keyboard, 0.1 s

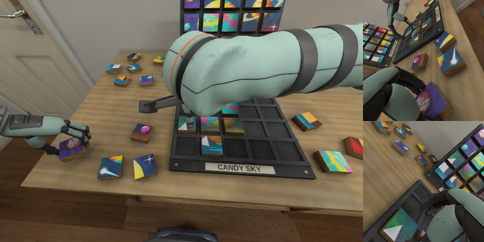R 16 263 228, 0 100 0, 5 0 100, 54, tips 13 6 104, 18 73 106, 3 73 106. L -268 282 147, 0 100 0, -88 0 -47, 45, tips 13 -8 105, 18 -66 106, 4 -66 106. Base. Head 4 32. Camera 332, -2 79 61, 100 2 0

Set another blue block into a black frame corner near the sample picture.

R> d13 r2 w4 z7 L> d18 r7 w3 e3 x14
